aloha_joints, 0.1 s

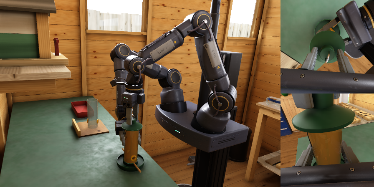R joints 0 63 9 109 106 46 1, 456 105 107, 24 94 -25, 97 -24 0, 57. L joints -53 39 -48 98 10 58 132, 455 103 207, 0 0 -100, -80 -60 0, 43. Torso joints 538. Base. Camera 816 827 550, -46 -85 -28, -88 46 5
[-0.932, 0.688, -0.845, 1.703, 0.180, 1.018, 2.310, 0.39, -0.003, 1.100, 0.159, 1.905, 1.852, 0.805, 0.012, 0.51, 0.538, 0.000, 0.000, 0.000]

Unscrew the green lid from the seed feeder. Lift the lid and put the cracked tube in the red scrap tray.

[-0.849, 0.639, -0.711, 1.700, 0.071, 1.012, 1.896, 0.39, -0.005, 1.103, 0.155, 1.904, 1.855, 0.795, 0.011, 0.47, 0.538, 0.000, 0.000, 0.000]
